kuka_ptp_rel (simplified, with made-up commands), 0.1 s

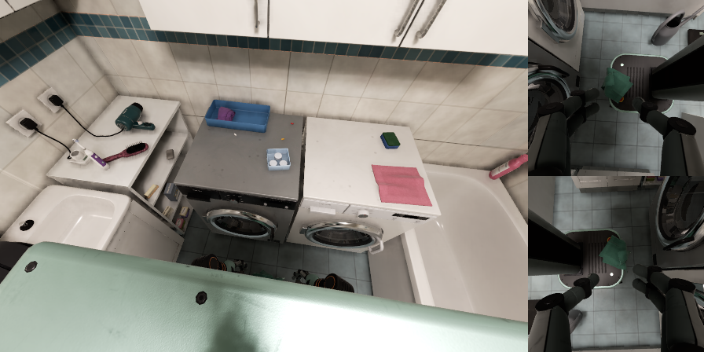R joints -29 -3 83 27 -58 -17, 181 -115 730, 0 43 -90, 100 1 1, 47, tips 0 -32 145, 12 31 146, -12 31 147. L joints -29 -3 84 27 -58 -16, 182 116 731, 1 -43 -90, -100 -1 -1, 46, tips 0 32 145, 12 -31 147, -12 -31 147. Torso joints 894. Base. Head 9 57. Camera 118 11 1643, 53 8 -84, 15 -99 0

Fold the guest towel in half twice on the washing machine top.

R: PTP_REL {A1 0.05, A2 -0.01, A3 -0.04, A4 -0.03, A5 -0.03, A6 0.03}
R: GRIP(46.8)
L: PTP_REL {A1 0.06, A2 0.02, A3 -0.05, A4 0.01, A5 -0.03, A6 0.02}
L: GRIP(45.7)
SET_base({forward -24.3, left -1.3, turn_left 0.04})
